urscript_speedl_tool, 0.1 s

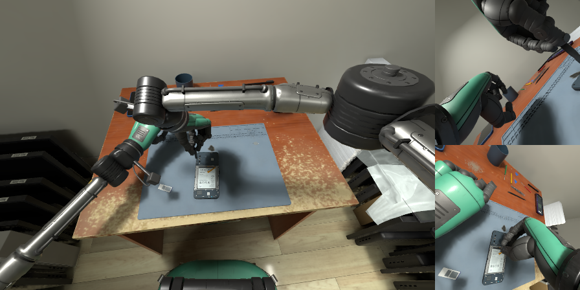R -66 407 297, 11 97 -23, 37 17 91, 0, tips 16 36 125, 21 47 122, 4 52 123, -9 33 67, -19 34 62. L -161 436 407, 24 63 74, -37 76 -53, 11, tips 17 -29 106, 18 -65 108, 7 -44 74, -10 -40 66, -21 -39 60. Base. Head 0 44. Camera 1258, 0 80 60, 100 0 0

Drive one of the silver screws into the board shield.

speedl(in_tool([-0.003, -0.003, -0.001, 0.10, 0.09, 0.43]), a=5) # right
rq_move(255) # right
set_thumb([0.000, 0.000, 0.000]) # right
set_index([0.000, 0.000, 0.000]) # right
set_middle([0.000, 0.000, 0.000]) # right
set_ring([0.000, 0.000, 0.000]) # right
set_little([0.000, 0.000, 0.000]) # right
speedl(in_tool([0.000, 0.000, 0.000, 0.00, 0.00, 0.00]), a=5) # left
rq_move(225) # left
set_thumb([0.000, 0.000, 0.000]) # left
set_index([0.000, 0.000, 0.000]) # left
set_middle([0.000, 0.000, 0.000]) # left
set_ring([0.000, 0.000, 0.000]) # left
set_little([0.000, 0.000, 0.000]) # left
set_base([0.000, 0.000, 0.00])
set_head([0.00, 0.00])
